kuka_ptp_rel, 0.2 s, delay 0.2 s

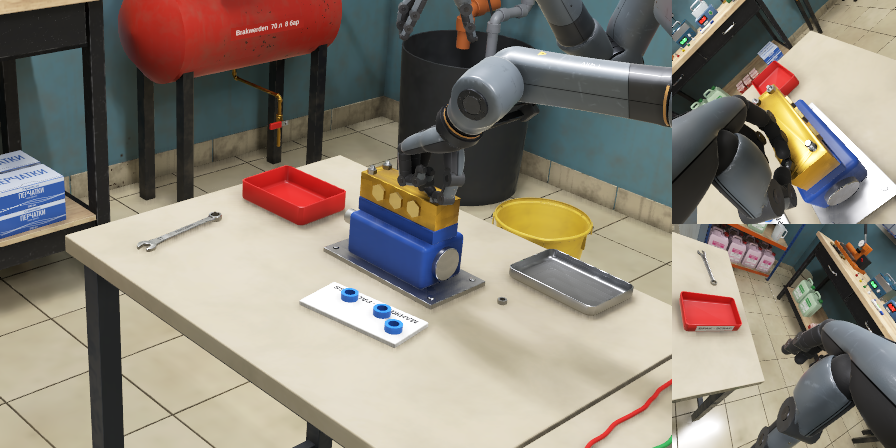R joints 9 10 -18 135 -1 -106 22, 480 -175 263, 0 0 -100, 100 0 0, 96, tips 17 -13 122, 29 106 123, 6 107 125, -18 107 121. L joints 10 73 -25 117 82 -50 -21, 504 279 142, -1 1 -100, -62 78 1, 1, tips 16 -33 107, 25 -57 108, 6 -44 70, -13 -41 62. Torso joints 739. Base. Camera 633 1745 787, 0 -90 -43, -100 -3 5

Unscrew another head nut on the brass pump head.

R: PTP_REL {A1 -0.06, A2 0.01, A3 0.10, A4 0.04, A5 0.08, A6 0.04, A7 -0.06}
L: PTP_REL {A1 -2.77, A2 -8.29, A3 0.16, A4 2.60, A5 -21.93, A6 -11.16, A7 25.56}
L: GRIP(0.0)
L: SET_thumb({thumb_x -0.1, thumb_y 1.0, thumb_z 0.3})
L: SET_index({index_x 0.0, index_y -0.7, index_z 0.5})
